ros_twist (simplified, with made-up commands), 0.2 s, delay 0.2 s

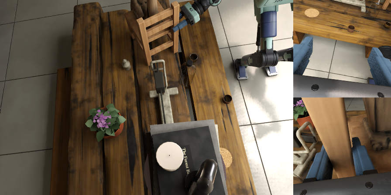R -46 -559 233, 34 -90 -26, -94 -35 0, 34. L 356 70 304, 5 -91 -42, -100 -5 0, 94. Camera 651 -656 1100, -36 -8 -93, 10 99 -12

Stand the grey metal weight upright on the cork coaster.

right_twist: {linear: {x: -0.001, y: -0.002, z: 0.000}, angular: {x: 0.00, y: 0.00, z: 0.00}}
right_gripper: {position: 0.070}
left_twist: {linear: {x: 0.000, y: 0.000, z: 0.000}, angular: {x: 0.00, y: 0.00, z: 0.00}}
left_gripper: {position: 0.094}
